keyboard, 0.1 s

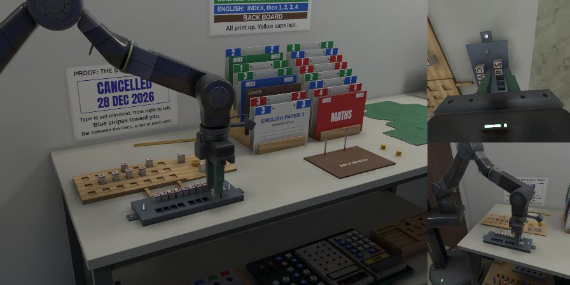R 1 445 874, 0 100 0, 44 0 -90, 31. Base. Camera 1343, 0 36 93, 100 0 0

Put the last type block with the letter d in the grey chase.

> d1 r5 w10 e7
